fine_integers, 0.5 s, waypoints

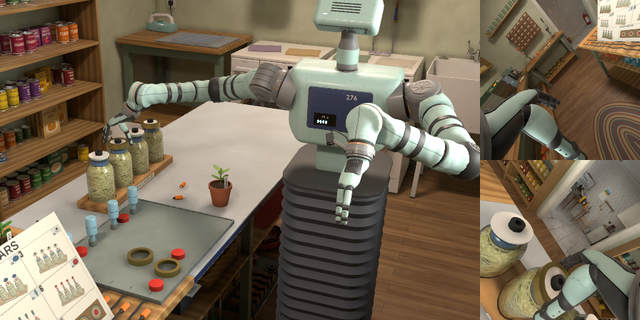R 86 -758 188, -6 0 -100, 13 -99 -1, 81, tips 13 -9 104, 18 88 105, 3 89 106. L 554 109 323, 0 0 -100, -100 0 0, 81, tips 13 10 103, 18 -89 104, 3 -90 105. Base. Camera 1678 261 901, -87 -31 -39, -34 94 2
8595,-75849,18798,-31301,-2086,896,8060,1296,-898,10358,1802,8765,10473,313,8916,10555,55419,10898,32255,-22213,22209,28,8060,1269,1031,10332,1783,-8903,10426,347,-8952,10525,0,0,0

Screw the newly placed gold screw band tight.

8325,-75869,18798,-26666,-17118,696,8060,1294,-1023,10346,1752,8907,10391,315,8878,10550,55403,10889,32264,-22229,22218,62,8060,1269,1031,10332,1783,-8903,10426,347,-8952,10525,90,24,0
